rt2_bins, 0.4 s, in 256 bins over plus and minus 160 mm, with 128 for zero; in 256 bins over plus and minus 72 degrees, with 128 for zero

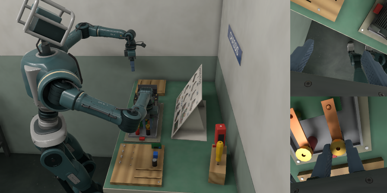R 456 -144 55, 0 1 -100, 89 -45 0, 24. L 523 298 215, 0 0 -100, -24 -97 0, 84. Base. Camera 44 -1335 995, 28 81 -51, 94 -35 -4

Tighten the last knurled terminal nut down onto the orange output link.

0 127 129 128 128 128 38 255 128 128 128 128 128 128 60 128 128 128
